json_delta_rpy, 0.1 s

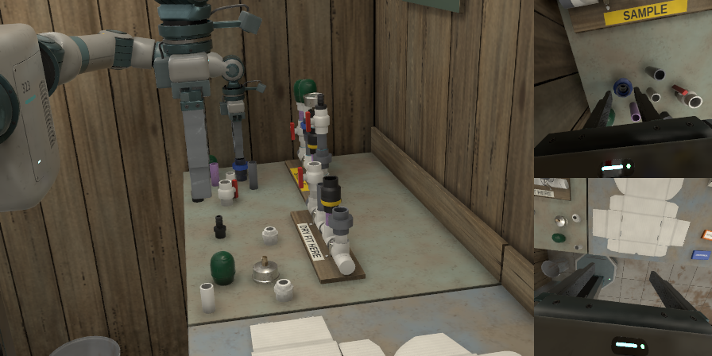R 417 -313 397, 0 0 -100, 0 -100 0, 128. L 513 680 95, 0 0 -100, 3 -100 0, 51. Base. Camera 440 -1114 682, 8 93 -36, 99 -11 -6

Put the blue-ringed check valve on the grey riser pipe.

{"left": {"position": {"x": 0.0, "y": 0.6, "z": -11.6}}}
